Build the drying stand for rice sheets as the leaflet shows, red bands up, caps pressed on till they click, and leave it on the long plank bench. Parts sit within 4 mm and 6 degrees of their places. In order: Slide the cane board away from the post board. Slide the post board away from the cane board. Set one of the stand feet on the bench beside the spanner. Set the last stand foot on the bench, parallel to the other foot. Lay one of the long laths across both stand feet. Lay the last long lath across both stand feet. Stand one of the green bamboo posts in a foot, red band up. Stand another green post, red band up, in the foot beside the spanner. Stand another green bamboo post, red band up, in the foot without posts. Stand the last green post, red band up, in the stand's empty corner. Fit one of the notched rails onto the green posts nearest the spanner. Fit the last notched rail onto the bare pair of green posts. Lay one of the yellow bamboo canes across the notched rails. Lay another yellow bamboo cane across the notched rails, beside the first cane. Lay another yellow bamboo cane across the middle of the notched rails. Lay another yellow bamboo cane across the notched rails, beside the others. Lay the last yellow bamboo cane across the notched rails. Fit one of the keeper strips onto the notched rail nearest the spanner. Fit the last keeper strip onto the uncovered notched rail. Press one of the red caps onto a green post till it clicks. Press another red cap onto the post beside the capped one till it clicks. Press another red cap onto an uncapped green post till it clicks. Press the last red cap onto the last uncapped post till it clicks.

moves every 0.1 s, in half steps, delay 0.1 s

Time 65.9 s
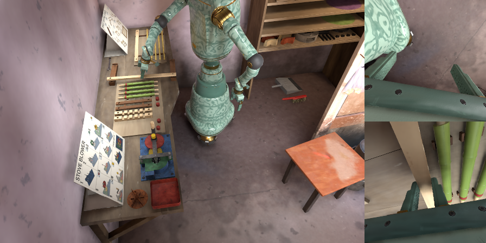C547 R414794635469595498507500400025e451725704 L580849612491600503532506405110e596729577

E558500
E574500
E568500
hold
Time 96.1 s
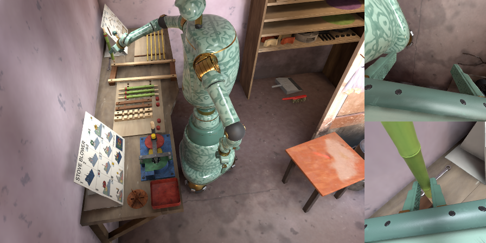C547 R355769681429560535544499590021e460716685 L540849482492600505508506400110e548729444

R502514499
hold
hold
hold
R502506501501502502500e498498501
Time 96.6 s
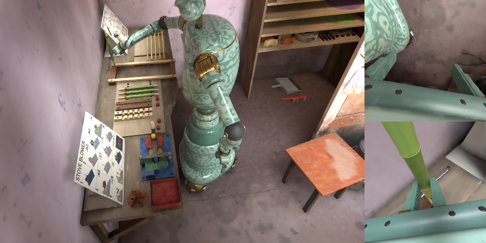C547 R355771681427558536544500590021e460718684 L540849482492600505508506400110e547729444

R502512501501502504500
R501516502
R500518500
R502512499
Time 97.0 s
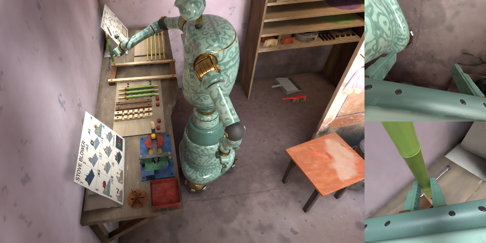C547 R355774681427557537545500589021e460719684 L540849482492600505508505400110e547729444

hold
hold
R500498500
R500500500
R500506500
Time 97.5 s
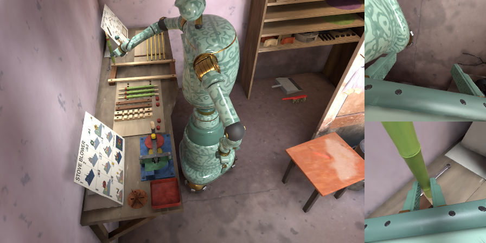C547 R355775681427557537545500589021e460719684 L540849482492600505508505400110e547729444

R501512502
R501516502
R502520499
R502518499
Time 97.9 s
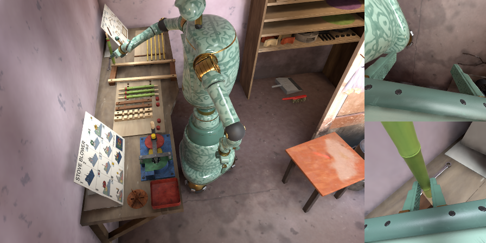C547 R355778681427557537545500589021e459721683 L540849482492600505508505400110e547729444

R500514500
hold
R502504499
hold
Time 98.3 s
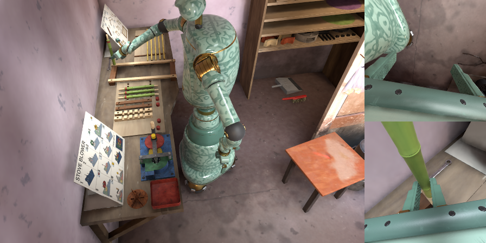C547 R355781681426556537545500589021e459722682 L541849482492600505508506400110e547729444

hold
R500504500500500500515
hold
hold
hold
